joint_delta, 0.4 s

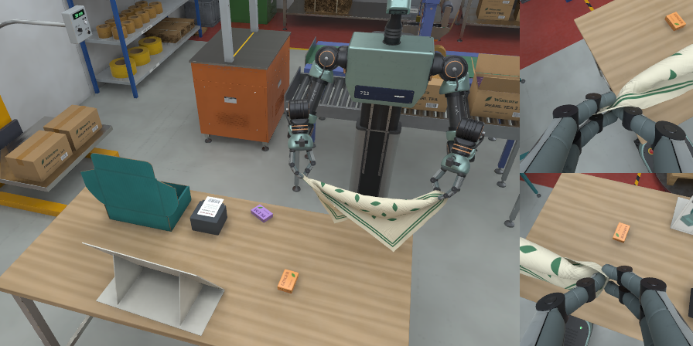R joints 22 14 122 26 -110 85, 547 -240 319, 51 18 -84, 34 -94 1, 0, tips 0 -10 145, 12 2 146, -12 4 147. L joints 22 15 122 28 -108 73, 551 242 319, 52 -19 -83, -50 -86 -11, 0, tips 0 15 144, 12 3 146, -12 7 144. Torso joints 811. Base. Camera 1754 1 1297, -75 -25 -62, -29 96 -4

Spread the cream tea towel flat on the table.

R512527522533501520500t500512495i500493496m500491496 L511511532510486625500t500495498i500505496m500502499 B500500500
